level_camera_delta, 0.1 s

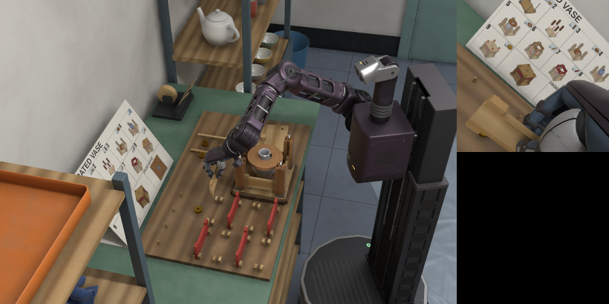R -94 1287 1326, -4 100 0, -96 -4 27, 3, tips 13 30 104, 20 46 106, 6 47 105, -9 36 47, -18 35 42. Base. Camera 1468, -3 67 74, 100 4 0

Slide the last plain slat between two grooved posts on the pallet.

R526463534502502510497t501513496i498492497m500496498r500500500l500500500 B500500500
